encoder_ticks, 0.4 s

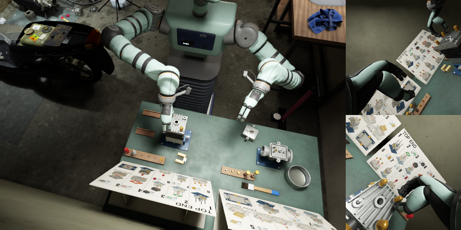R joints 117 43 -87 89 100 -84 96, 597 -19 206, 0 -1 -100, 100 8 0, 21, tips 13 22 104, 20 56 105, 6 56 105. L joints 39 64 6 132 84 -92 60, 508 259 242, 41 -13 -90, -86 26 -43, 37, tips 12 -14 105, 17 -64 105, 4 -64 106. Torso joints 184. Base. Camera 933 93 969, -45 -12 -89, -24 97 -1
3384,2539,1061,3065,3187,1087,3144,21,13,22,104,20,56,105,6,56,105,2488,2778,2120,3545,3008,997,2732,37,12,-14,105,17,-64,105,4,-64,106,184,0,0,2048

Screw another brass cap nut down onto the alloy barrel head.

3210,2573,1279,2973,3362,1220,2308,14,13,27,104,20,52,105,5,52,105,2487,2778,2120,3545,3008,997,2731,37,12,-14,105,17,-64,105,4,-64,105,184,0,0,2048
